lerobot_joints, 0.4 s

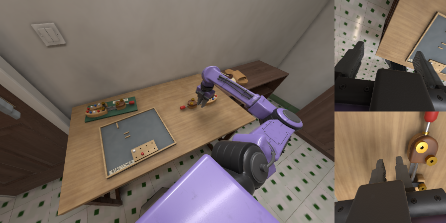R joints 128 106 59 109 -56 -123 -43, 367 -538 88, 0 -1 -100, 100 -1 0, 22. L joints 142 9 18 57 16 -108 44, 600 240 317, 0 0 -100, 0 -100 0, 94. Torso joints 640. Base. Head -39 49. Camera 111 -49 593, 51 -41 -75, -63 -78 0
{"right_j1.pos": 128.1, "right_j2.pos": 106.3, "right_j3.pos": 59.2, "right_j4.pos": 108.6, "right_j5.pos": -56.0, "right_j6.pos": -122.6, "right_j7.pos": -42.8, "right_grip.pos": 24, "left_j1.pos": 142.3, "left_j2.pos": 9.3, "left_j3.pos": 17.6, "left_j4.pos": 56.6, "left_j5.pos": 16.4, "left_j6.pos": -107.5, "left_j7.pos": 43.5, "left_grip.pos": 100, "t1.pos": 640.0, "forward.pos": 0.0, "left.pos": 0.0, "turn_left.pos": 0.0, "pan.pos": -39.0, "tilt.pos": 48.8}

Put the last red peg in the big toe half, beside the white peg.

{"right_j1.pos": 123.7, "right_j2.pos": 99.9, "right_j3.pos": 58.5, "right_j4.pos": 127.8, "right_j5.pos": -54.4, "right_j6.pos": -116.8, "right_j7.pos": -17.7, "right_grip.pos": 24, "left_j1.pos": 142.3, "left_j2.pos": 9.4, "left_j3.pos": 17.6, "left_j4.pos": 56.6, "left_j5.pos": 16.4, "left_j6.pos": -107.5, "left_j7.pos": 43.5, "left_grip.pos": 100, "t1.pos": 640.0, "forward.pos": 0.0, "left.pos": 0.1, "turn_left.pos": 0.0, "pan.pos": -39.0, "tilt.pos": 48.8}
